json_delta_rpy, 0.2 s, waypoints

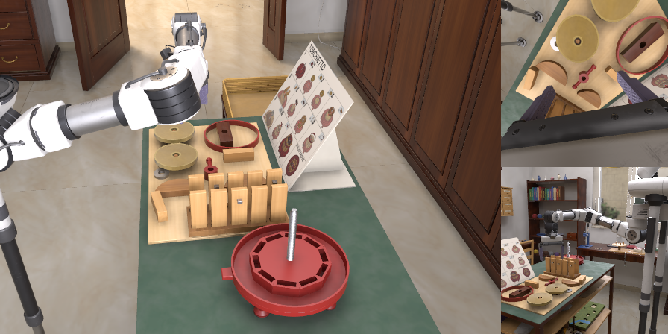R 600 349 200, 1 1 -100, 50 87 1, 110. Base. Camera 679 -900 858, 5 83 -56, 100 -5 2

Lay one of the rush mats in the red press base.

{"arm": {"position": {"x": 0.1, "y": -0.1, "z": -3.9}, "rotation": {"roll": 0.1, "pitch": 0.0, "yaw": 0.0}}}
